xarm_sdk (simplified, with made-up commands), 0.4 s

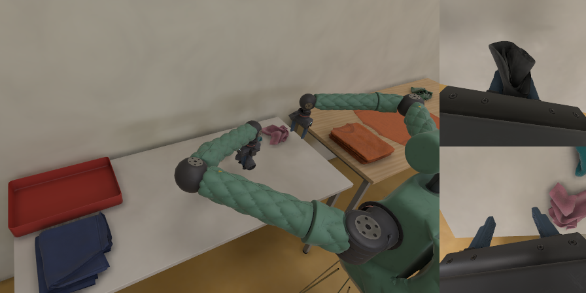R 795 -197 1011, 0 1 -100, 98 19 0, 69. L 727 192 981, 0 0 -100, 5 -100 0, 26. Base. Camera -125 895 1990, 65 -41 -65, -47 -88 9
right.set_servo_cartesian([794.7, -197.3, 1011.1, -180.0, -0.5, 101.1])
right.set_gripper_position(537)
left.set_servo_cartesian([727.1, 191.9, 981.4, -179.9, 0.2, 3.1])
left.set_gripper_position(198)
base.move(0.0, 0.0, 0.0)

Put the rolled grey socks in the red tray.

right.set_servo_cartesian([794.5, -197.0, 1011.4, -180.0, -0.5, 101.0])
left.set_servo_cartesian([726.9, 192.3, 981.7, -180.0, 0.2, 3.1])
left.set_gripper_position(183)
base.move(7.8, 15.6, 0.1)
